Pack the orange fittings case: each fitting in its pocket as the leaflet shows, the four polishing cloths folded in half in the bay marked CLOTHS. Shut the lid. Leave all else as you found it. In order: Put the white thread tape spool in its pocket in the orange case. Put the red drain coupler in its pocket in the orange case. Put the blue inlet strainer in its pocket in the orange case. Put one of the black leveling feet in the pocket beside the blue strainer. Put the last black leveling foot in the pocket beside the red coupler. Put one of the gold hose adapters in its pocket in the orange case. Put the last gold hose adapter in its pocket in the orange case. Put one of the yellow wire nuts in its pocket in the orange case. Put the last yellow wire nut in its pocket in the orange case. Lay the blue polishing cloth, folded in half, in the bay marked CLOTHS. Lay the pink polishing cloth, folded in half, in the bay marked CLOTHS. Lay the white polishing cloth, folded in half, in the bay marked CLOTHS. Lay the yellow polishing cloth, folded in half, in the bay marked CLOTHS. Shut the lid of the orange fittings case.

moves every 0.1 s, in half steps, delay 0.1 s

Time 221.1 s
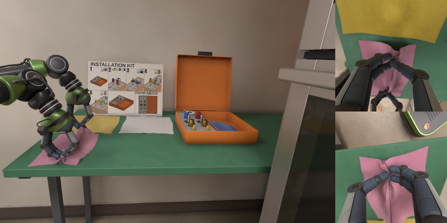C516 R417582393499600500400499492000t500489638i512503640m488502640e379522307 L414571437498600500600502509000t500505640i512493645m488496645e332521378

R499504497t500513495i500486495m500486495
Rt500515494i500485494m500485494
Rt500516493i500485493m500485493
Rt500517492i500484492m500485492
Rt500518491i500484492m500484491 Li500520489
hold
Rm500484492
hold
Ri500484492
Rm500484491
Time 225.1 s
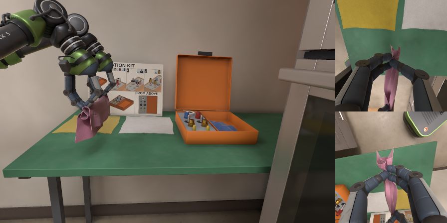C516 R444536386499600500400499498000t500489641i512499644m488499644e392515314 L444536430499600508600501502000t500505640i512493645m488496645e355504383

R554486484 L557478484506504499500
R547490485 L552480485504504498500
R532492490500502500500 L532486490
hold
hold
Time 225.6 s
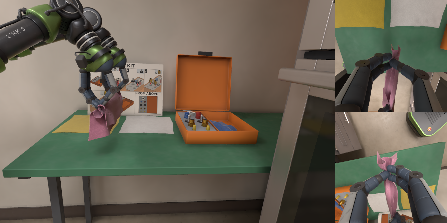C516 R454534383500600500400500500000t500489641i512499644m488499644e397513315 L454533428500600510600500500000t500505640i512493645m488496645e362498383

hold
hold
L498500499
hold
hold
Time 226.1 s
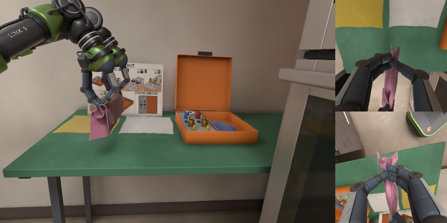C516 R454534383500600500400500501000t500489641i512499644m488499644e397513315 L454533428500600510600500500000t500505640i512493645m488496645e361498383

hold
hold
hold
hold
hold
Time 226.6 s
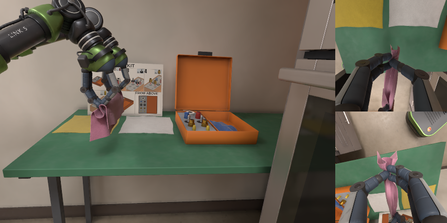C516 R454534383500600500400500501000t500489641i512499644m488499644e397513315 L454533428500600510600500500000t500505640i512493645m488496645e361498383

hold
hold
hold
B502499500
B506498501
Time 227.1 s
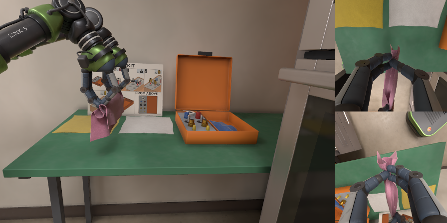C516 R454534383500600500400500501000t500489641i512499644m488499644e397513315 L454533428500600510600500500000t500505640i512493645m488496645e362498383

B511496501
B516493502
L503500499502500501500 B521491502
B525489503
B529488504
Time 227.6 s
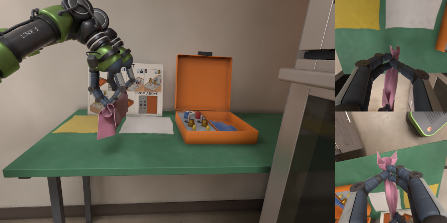C516 R461534387500600500400500500000t500489641i512499644m488499644e406513318 L461533431500599510600500500000t500505640i512493645m488496645e370498386

B533486505
B538485505
B541483505
L500500500 B545481505
B548480505
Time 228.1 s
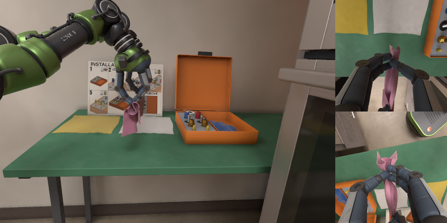C516 R478534395500600500400500498000t500489641i512499644m488499644e426513326 L477533440500599511600500502000t500505640i512493645m488496645e389498393

B551479506
B552478506
B554477507
B556477507
B557477507
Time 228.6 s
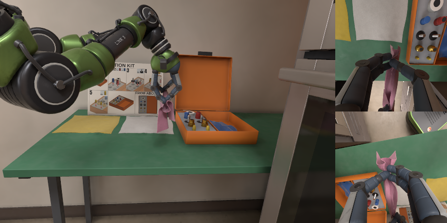C516 R503534408500600500400500496000t500489641i512499644m488499644e453513338 L502533452499599511600500504000t500505640i512493645m488496645e414498404

B558476507
B559476507
B559476507
B558476507
B556476507
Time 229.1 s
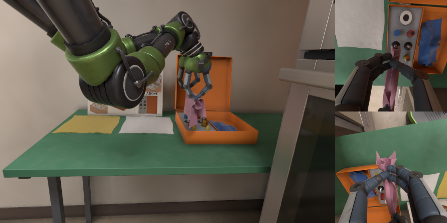C516 R531534423500600500400500494000t500489641i512499644m488499644e482513352 L528533467499599511600500506000t500505640i512493645m488496645e442498417

B555477507
B554478506
B552479506
B549480506
B546481506
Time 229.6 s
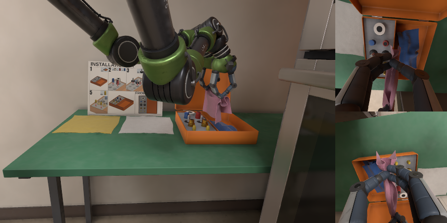C516 R557534437500600500400500491000t500489641i512499644m488499644e509513364 L553533481499599510600500509000t500505640i512493645m488496645e467498429

B543482505
B540484505
B536485504
B532487504
B527488503
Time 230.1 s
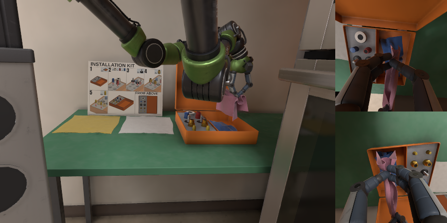C516 R576534448500600500401500490000t500489641i512499644m488499644e528513374 L571533493499599510599500511000t500505640i512493645m488496645e485498438

B523491503
B518492502
B513494502
B508496501
hold
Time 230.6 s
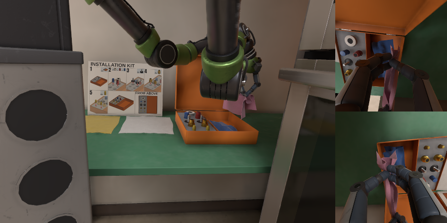C516 R584534454500600500401500489000t500489641i512499644m488499644e536513379 L579533498498599510599500511000t500505640i512493645m488496645e493498442

hold
hold
hold
hold
hold
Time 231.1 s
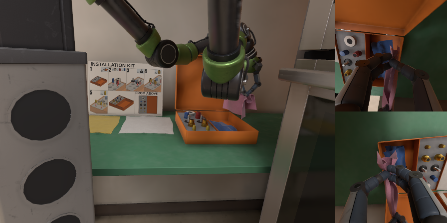C516 R584534454500600500401500489000t500489641i512499644m488499644e536513379 L579532498499599511599500511000t500505640i512493645m488496645e493498442

hold
hold
hold
hold
hold
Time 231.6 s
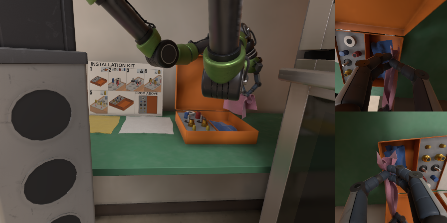C516 R585534454500600500401500489000t500489641i512499644m488499644e536513379 L579533498499599510599500511000t500505640i512493645m488496645e493498442

hold
hold
hold
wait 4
R497506498 L497504498
R497516498 L498510496
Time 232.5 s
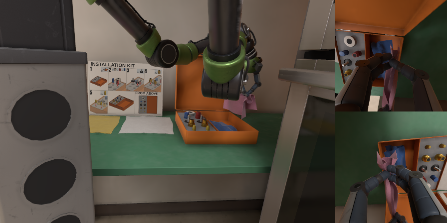C516 R585534454500600500401500489000t500489641i512499644m488499644e536513379 L579533498499599510599500511000t500505640i512493645m488496645e493498442

R497524498 L498516496
R498526496 L500518497
R498528496 L500520497
R497530495 L500522497
R497532495 L498522496
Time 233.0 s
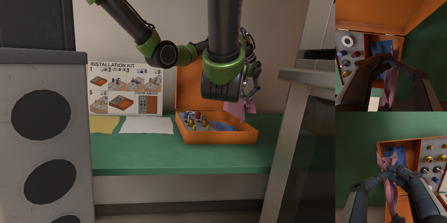C516 R584539453500600500401500489000t500489641i512499644m488499644e535515377 L579537498499599510599500511000t500505640i512493645m488496645e493499442

R497532495 L498524496
R498534496501502498500 L499524494501502498500
R498534496 L499526494
R498534496 L501526496
R498532499501500498500 L501526496500500497500
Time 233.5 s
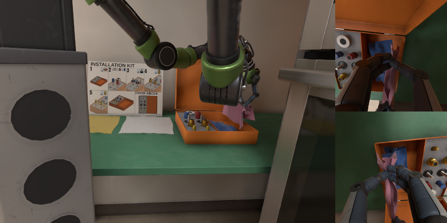C516 R584546453501600500401501489000t500489641i512499644m488499644e534517374 L580542497499599511599500511000t500505640i512493645m488496645e492500441

R500532497 L501524496
R498532496 L502526497500500497500
R501532496500500497500 L504524498
R505530497501500496500 L511524499501500496500
R516528500502500494500 L523524500501502493500
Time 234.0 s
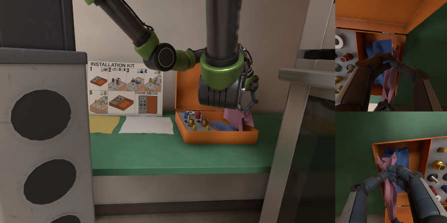C516 R584553453502600500401502489000t500489641i512499644m488499644e533518372 L581548497500599510599499511000t500505640i512493645m488496645e491501440

R523526500502500491500 L534522502502502491500
R526526503 L537522502501502493500
R520524501501500493500 L532522502502500494500
R508520499 L511522499501500496500
R493518497501500498500 L490522497
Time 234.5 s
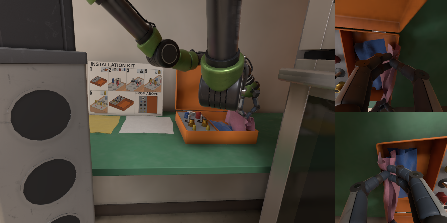C516 R589559453506600500401506490000t500489641i512499644m488499644e534518372 L588553498505599511599494510000t500505640i512493645m488496645e495497442

R477518497 L469520493500500500500
R467518497500500503500 L457520493
R465518495 L455520495500500503500
R467518494500500503500 L457522493
R468518495500500503500 L463524496499500504500
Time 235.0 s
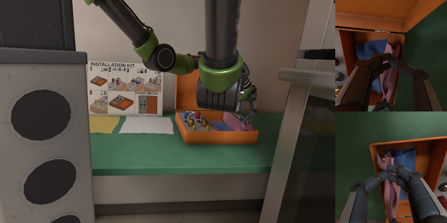C516 R584564453506600501401506489000t500489641i512499644m488499644e532520370 L581558497505599511599494510000t500505640i512493645m488496645e489504439

R470520496499500504500 L464524494
R471520495 L465526495499498504500
R471522495499500504500 L468526495
R471520495 L471528495499500504500
R473520496500500503500 L473526496
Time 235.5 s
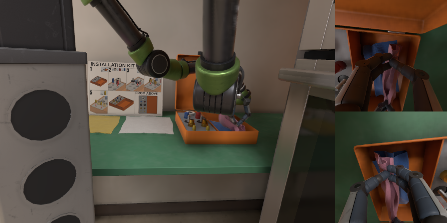C516 R577569452503600500401503490000t500489641i512499644m488499644e529521368 L574564496502599511599497510000t500505640i512493645m488496645e484508438

R475518496500500503500 L474526494500500503500
R478518495 L475526496
R480518497500500503500 L477524497500500503500
R483518496 L477526497
R483518496 L480524497
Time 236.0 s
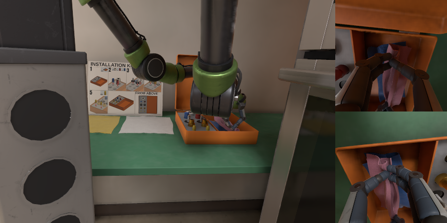C516 R573572451501600500401501489000t500489641i512499644m488499644e528522367 L569569496500599511599499510000t500505640i512493645m488496645e481511436

R483518496499500502500 L483524496
R484516498 L485522496
R487512497 L485522496
R490512497 L487520497500498503500
R490510497502500501500 L490518497
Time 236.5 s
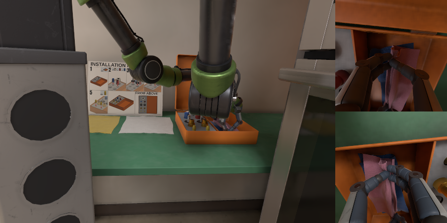C516 R570576451501600500401500489000t500489641i512499644m488499644e527522366 L566575495500599510599499510000t500505640i512493645m488496645e479513435

hold
L497504498
R498500499
hold
hold
hold
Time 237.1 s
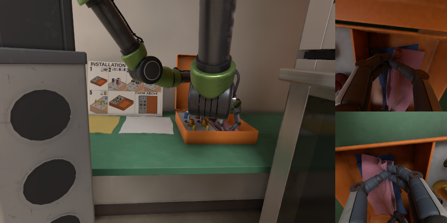C516 R569577451500600500401500489000t500489641i512499644m488499644e526523366 L565577495498599510599500511000t500505640i512493645m488496645e479513435

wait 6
Rt500514494i500491495m500491494 Lt500489494i500513493m500512493
Rt500500501i500508500m500508500 Lt500504502i500498499m500496499
Rt500489504i500519503m500518502 Lt500517505i500486501m500483501
Rt500486505i500523503m500524503 Lt500520506i500483502m500481502
Rt500487503i500519502 Li500486502
Rt500495501i500509501m500510501 Lt500506501i500494501m500493501
Rm500503500 Lm500498500
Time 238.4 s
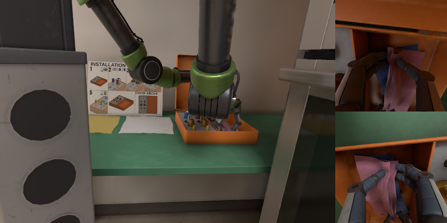C516 R569577451500600500401500489029t500476646i512522646m488522647e526523366 L565577495498599510599500511029t500524646i512478647m488478647e479513435

hold
R500490497i500499500 L498490499
R500480497 L498480499
R500468497 L498468499501502498500
R500460500498500499500 L500462497
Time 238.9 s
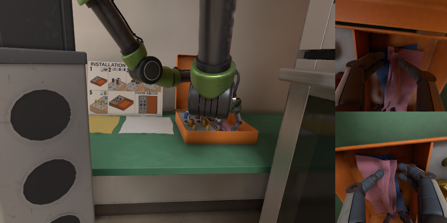C516 R569575451500600500401500489030t500476646i512523647m488523647e526523366 L565574495499599511599500511030t500524646i512477647m488477646e479513435

R500454500 L501456498
R500448500 L501452498
R501446498 L501448498
R502444497 L501444498
R504444498 L501444498
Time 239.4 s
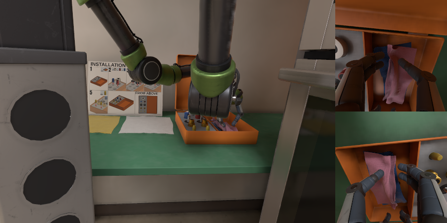C516 R570565451501600500401501489030t500476646i512523647m488523647e527522367 L565565495499599511600500510030t500524646i512477647m488477646e479513435

R504442498 L503442500
R504444501 L503444500
R504446498 L506444499
R504448498 L504448498
R504452498 L504452498
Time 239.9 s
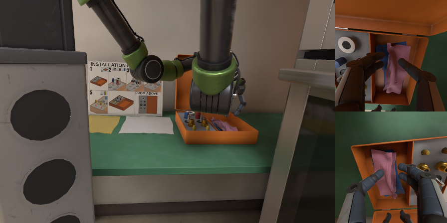C516 R571553451500600500401500489030t500476646i512523647m488523647e528521370 L566553496499599511600500510030t500524646i512477647m488477646e480512436

R504458498 L502458497
R503466500 L501462498
R503476500 L501472498
hold
hold
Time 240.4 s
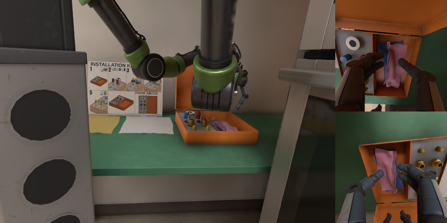C516 R572547451500600500401500489030t500476646i512523647m488523647e529519372 L567546496499599511600500510030t500524646i512477647m488477646e482510437

hold
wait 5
R502508497t500498500i500502500m500502500 L505508491496500499500t500502500i500498500m500498500
R507518498502500501500t500495500i500506500m500505500 L511518480493500499500t500506500i500494500m500495500
R511530496t500495500m500505500 L517530470488500498500t500505500m500495500
R514536498500500503500 L520538465487500500500
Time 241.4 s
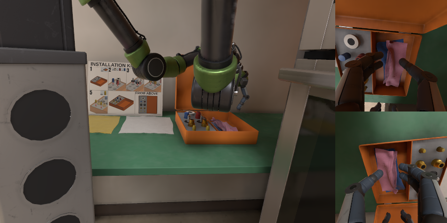C516 R573549451500600500401500489038t500472646i512527647m488527647e529520371 L568549493499600507599500510038t500528646i512473647m488473647e482510437

R515544497i500501500 L520546465487500500500
R514550498 L519550467487498500500
R512554497 L518554468488498498500
R508556496 L514556473490500500500
R505558497 L512558479493500499500
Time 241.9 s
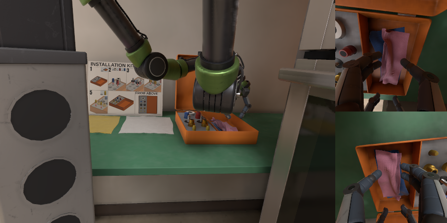C516 R576560451499600499401499489041t500470646i512528647m488528647e530520369 L573560486499600498599501511041t500529646i512471647m488472647e484509436

R502560497 L507558485
R502558497 L503558493
R501554498 L502554497
R500548500 L501548498
R498540499 L501540498
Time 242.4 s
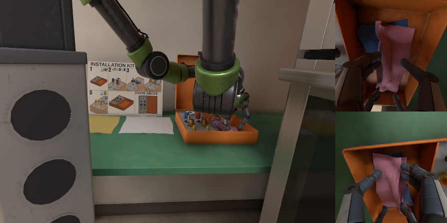C516 R576572451499600499401499489041t500470646i512528647m488528647e530521368 L574572485499600496599501511041t500529646i512471647m488472647e485508436

R498526499502500501500 L498526499
hold
L497502498
hold
hold
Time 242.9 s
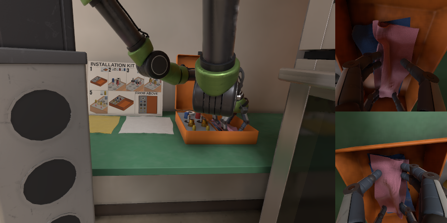C516 R576576451498600500401498489041t500470646i512528647m488528647e530521368 L574576485499600496599501511041t500529646i512471647m488472647e486508436

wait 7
Li500501500
R498500499
R498502499 L498500499
L498502499
R498502499
R500502497 L498502499
R500504497 L498502499
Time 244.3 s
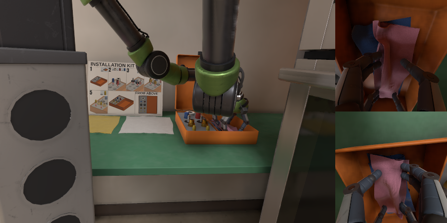C516 R576576451498600500401498489041t500470646i512528647m488528647e530521368 L574576485499600497599501511041t500529646i512472647m488472647e486508436

R500504497 L498504499
R498504499
L498504496
R498502499t500498500i500502500m500502500 Lt500502500i500497500m500498500
R497502498 L497500498i500496500
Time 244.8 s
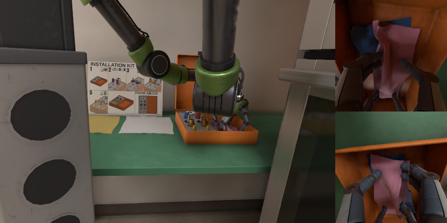C516 R576577451498600500401498489041t500470646i512529647m488529647e530521368 L574577485499600496599501511040t500529646i512473647m488472647e486508436

R494502498t500496500i500503500m500503500 L494498498t500503500i500495500m500497500
R493502497t500496500 L493500499t500503500i500495500m500497500
R491500498t500496500i500503500m500503500 L491502498t500503500i500496500m500497500
R493500497t500496500i500503500m500503500 L493502497t500503500m500497500
R491502498i500504500m500504500 L493502497t500503500i500498500m500497500
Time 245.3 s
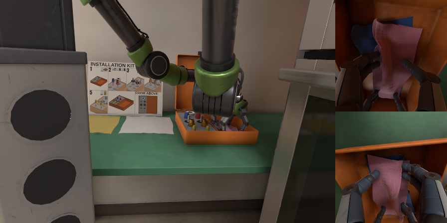C516 R575578451498600500401498489049t500465646i512532647m488532647e529521367 L573578485499600496599501511049t500533646i512467647m488468647e485509436

Rt500498500i500504500m500504500 L493502497t500504500i500497500m500496500
R494504498t500498500i500504500m500504500 L494502498
R494504498t500497500i500504500m500504500 L494502498t500504500i500496500m500496500
R493504497t500497500 L491502498
R491504498t500496500i500504500m500504500 L491502498t500504500i500496500m500496500
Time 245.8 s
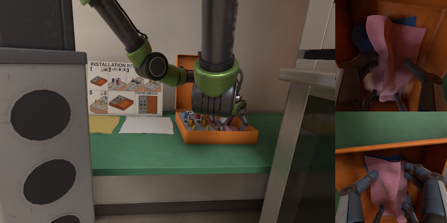C516 R574579451498600500401498489059t500462646i512537647m488537647e529522367 L572579484499600496599501511058t500538646i512463646m488463647e484510436

R491502498 L491502498
R491502498t500496500i500504500m500504500 L493504497t500504500i500496500m500496500
R493502497 L493504497
R494504498t500496500i500504500m500504500 L493504497t500504500i500495500m500496500
R494502498t500496500 L493502497
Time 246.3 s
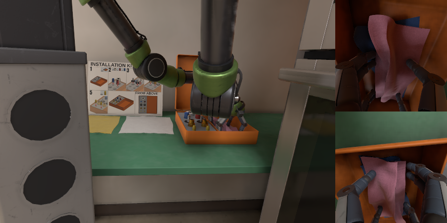C516 R573579451498600500401498489068t500457646i512542647m488542647e528522367 L571580484499600497599501511068t500543646i512459646m488458647e483511435

hold
R497500498t500497500 Lt500502500i500499500
L498500499m500499500
hold
Rt500499500
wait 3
Rt500499500
Rt500501500 Lt500499500
Lt500499500
hold
R498496499 L498494499
R498486499 L498484499
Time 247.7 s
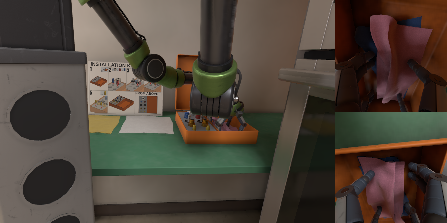C516 R572580451499600500401499489073t500454645i512544647m488544647e528522366 L570580484500600497599501511073t500546645i512456646m488456647e482511435

R498476499 L498476499
R498470499 L498468499
R500472500500500497500t500509500i500492500m500492500 L500472500t500492500i500508500m500508500
R503482500t500512500i500488500m500488500 L503480500t500488500i500512500m500512500
R506490502t500512500i500488500m500488500 L506490502t500488500i500512500m500512500
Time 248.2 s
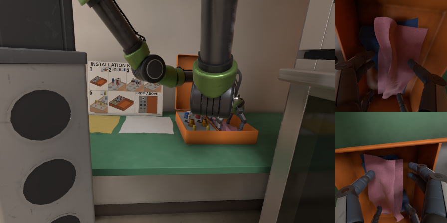C516 R572575451499600500401499489060t500461645i512538647m488538647e528522367 L570575484500600497599501511060t500539646i512462647m488462647e482511435

R507496503t500503500i500498500m500498500 L507494503t500499500i500501500m500501500
R509496505t500509499i500493499m500493499 L509496505498502499500t500491498i500507499m500507499
R509496505t500503500i500496500m500496500 L510496503t500496500i500504500m500504500
R510496503t500504500i500495500m500495500 L509496502500500497500t500495500i500505500m500505500
R510496503t500510498i500492499m500492499 L509496502t500494499i500505499m500505499
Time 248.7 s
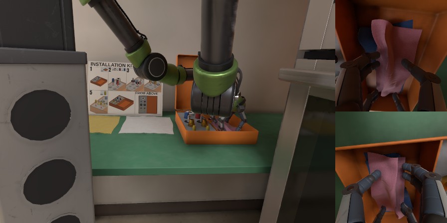C516 R574574452500600500401500489043t500470645i512530647m488530646e529521368 L572574485500600496599501510043t500530645i512470646m488470646e484509436

R510496503501500498500t500501500i500498500m500498500 L506496502t500483495i500513497m500513497
R507496503 L507496503t500497500i500502500m500503500
R506500502 L506498502t500506502i500497501m500497501
R504506501 L504506501i500494502
R501514498i500501500m500501500 L500514497
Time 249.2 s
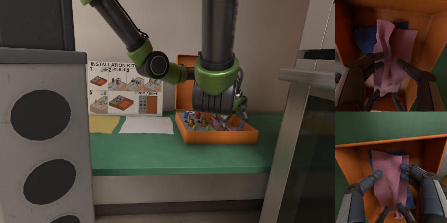C516 R576574453500600500401500489038t500471645i512527647m488527646e530521369 L574574486501600496599500510034t500525645i512474646m488475646e485508437

R498516499 L498516499
R498514499 L498512499
R498508499
L498502499
hold
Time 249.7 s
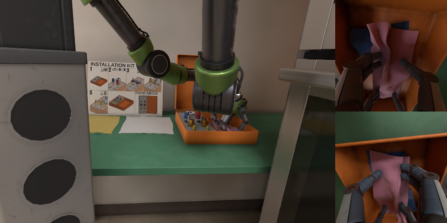C516 R576577453500600500401500489039t500471645i512528647m488528646e530521369 L574577486501600496599500510039t500529645i512473647m488472646e486507437

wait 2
R498500499
R498502499 L497500498
R498504499 L497502498
R498504499 L500504497
R498504499 L500504497
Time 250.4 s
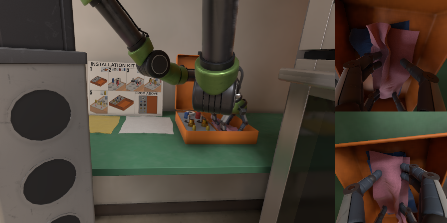C516 R576578453500600500401500489039t500471645i512528647m488528646e530521369 L574578486501600496599500510039t500529645i512473647m488472646e486507437

R498504499 L500504497
hold
R500500497 L498504499
Rt500497500i500502500m500502500 L497502498t500502500i500498500m500498500
R497500498500500497500 L494504498501500498500
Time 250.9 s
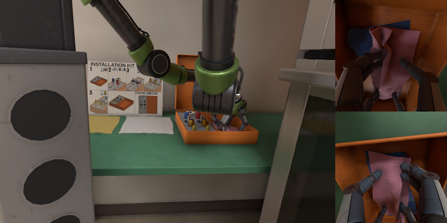C516 R576579453500600500401500489040t500471645i512528647m488528646e530521369 L574579486501600496599500510039t500529645i512472647m488472646e486507438

R494502498t500496500i500504500m500504500 L493504497t500504500i500495500m500496500
R491504498501500496500 L491504498i500495500
R491504498t500496500i500505500m500505500 L491502498t500504500i500492500m500495500
R491504498501500496500 L491502498t500503500i500493500
R493504499t500496500i500505500m500504500 L491502495498500499500t500505500i500491500m500495500
